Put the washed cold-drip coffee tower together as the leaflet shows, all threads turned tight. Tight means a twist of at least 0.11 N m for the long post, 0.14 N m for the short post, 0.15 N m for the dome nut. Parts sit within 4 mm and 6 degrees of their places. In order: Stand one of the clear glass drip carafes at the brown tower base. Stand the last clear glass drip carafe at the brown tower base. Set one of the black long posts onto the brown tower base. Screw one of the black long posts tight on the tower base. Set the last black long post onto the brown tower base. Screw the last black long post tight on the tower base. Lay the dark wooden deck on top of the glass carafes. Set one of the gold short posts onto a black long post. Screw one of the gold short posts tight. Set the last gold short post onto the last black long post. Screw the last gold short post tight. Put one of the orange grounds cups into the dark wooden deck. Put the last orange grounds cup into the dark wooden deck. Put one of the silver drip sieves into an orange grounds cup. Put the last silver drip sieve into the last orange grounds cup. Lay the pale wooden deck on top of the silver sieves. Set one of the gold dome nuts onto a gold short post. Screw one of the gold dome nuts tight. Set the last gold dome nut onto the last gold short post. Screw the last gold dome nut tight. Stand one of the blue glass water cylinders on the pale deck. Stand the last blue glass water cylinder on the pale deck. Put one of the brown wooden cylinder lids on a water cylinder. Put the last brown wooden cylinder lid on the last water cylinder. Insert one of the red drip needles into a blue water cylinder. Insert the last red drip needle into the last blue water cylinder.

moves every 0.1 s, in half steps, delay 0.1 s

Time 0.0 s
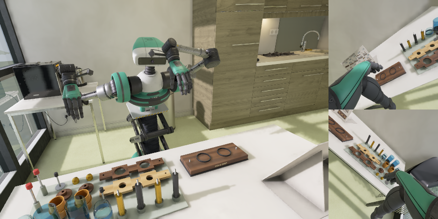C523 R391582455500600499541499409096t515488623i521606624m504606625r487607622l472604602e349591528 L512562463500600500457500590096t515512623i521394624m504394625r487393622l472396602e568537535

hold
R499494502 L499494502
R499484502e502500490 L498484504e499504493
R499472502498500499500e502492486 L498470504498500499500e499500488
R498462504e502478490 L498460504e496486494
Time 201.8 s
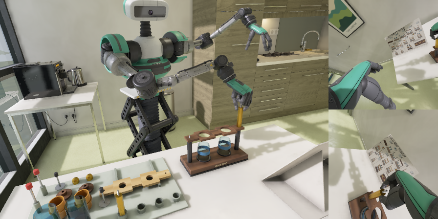C523 R581580439500600500583500444007t509531624i518561625m506546563r490543556l478542551e477549440 L629526526500600500438500578096t515512623i521394624m504394625r487393622l472396602e572516606

Rt501499499i500501499
Rt501498499i500502499
Rt503491500i500508500m500499504r500498502l500499501
Rt504491501i498510501m500498507r500499504l501498505
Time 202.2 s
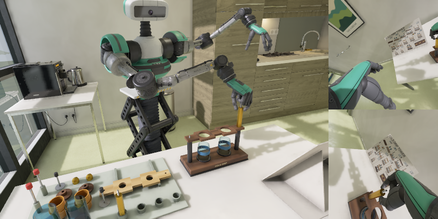C523 R580580439500600500582500443011t509529623i517564625m506546563r490543556l478542551e477549440 L629526526500600500438500578096t515512623i521394624m504394625r487393622l472396602e572516606

Rt504494501i498506501m500498507l500499504
Rt503499501i499501500m500499507r500499506l501498504
Rm500500505l501498503
Rm500500502r500499505l501499503
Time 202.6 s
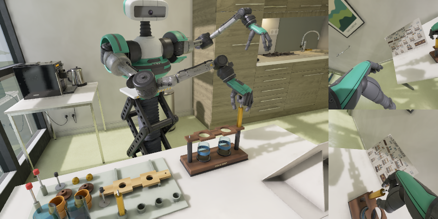C523 R581580439500600500582500443022t514521624i515572626m506543570r490541561l478540555e477549440 L629526526500600500438500578096t515512623i521394624m504394625r487393622l472396602e572516606

R500492500t501501500m500501502r500500502
R500476500r500500502l500500502
R495458497m500500501
R486448491l500500501
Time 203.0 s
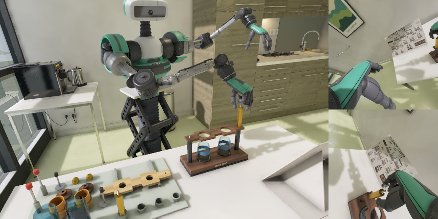C523 R581577439500600500582500443021t515522624i515572625m506544574r490540565l479539558e477548440 L629526526500600500438500578096t515512623i521394624m504394625r487393622l472396602e572516606

R468458479
R442486463500504500500
R426510451
R418520445502506501500e422522460
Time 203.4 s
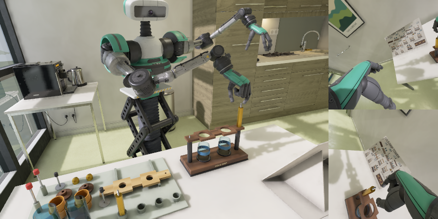C523 R573570435501600499582499442020t515522624i515572625m506543574r490540566l478539559e472547435 L629526526500600500438500578096t515512623i521394624m504394625r487393622l472396602e572516606

R416524444502506501500e418518462
R417526446499504502500
R417524446499504502500
R418524445502506501500
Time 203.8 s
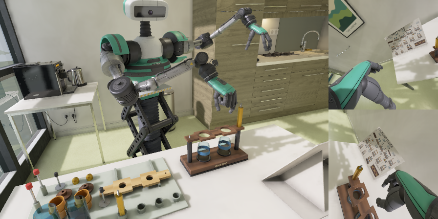C523 R555575423501600500579499439020t515522624i515572625m506543574r490540566l478539559e454552428 L629526525500600500438500578096t515512623i521394624m504394625r487393622l472396602e572516606

R418526445502506501500
R418524445499506502500
R418524445499506502500
R417524446500506500500e414492496
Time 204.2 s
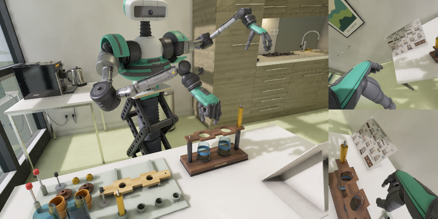C523 R537580411500600500577499436020t515522624i515572625m506543574r490540566l478539559e435555425 L629526526500600500438500578096t515512623i521394624m504394625r487393622l472396602e572516606

R415524446500506500500e415486498
R416526444e419484504
R418524445502504501500e423482509
R418524445502506501500e427478510
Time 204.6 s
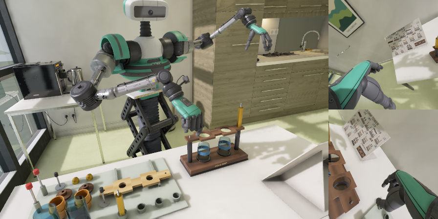C523 R519586399500600500574499433020t515522624i515572625m506543574r490540566l478539559e416553425 L629526526500600500438500578096t515512623i521394624m504394625r487393622l472396602e572516606

R418524445499506502500
R418524445499506502500
R418524445500506500500
R418524445500506500500
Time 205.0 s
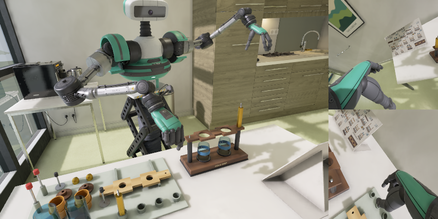C523 R500591387500600500571500430020t515522624i515572625m506543574r490540566l478539559e401547428 L629526526500600500438500578096t515512623i521394624m504394625r487393622l472396602e572516606

R417524446500506500500
R418524445500506500500
R419524445500506500500
R420524448500506500500
